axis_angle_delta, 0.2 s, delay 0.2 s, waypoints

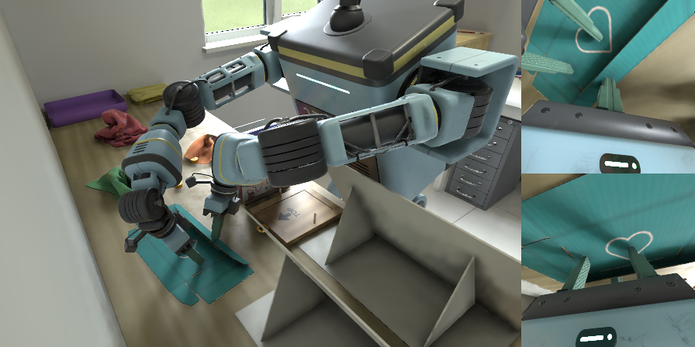R 488 -73 817, -42 -3 -91, 8 -100 0, 70. L 413 -81 826, 30 4 -95, -76 -60 -26, 0. Base. Camera 671 549 1434, -46 -71 -54, -83 56 -4

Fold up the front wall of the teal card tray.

right position: -0.3 -0.1 -1.0; rotation: -0.22 0.68 0.70 0.3
left position: 0.7 0.1 -0.8; rotation: 0.22 -0.97 0.13 0.8
base: 0.0 0.0 0.0
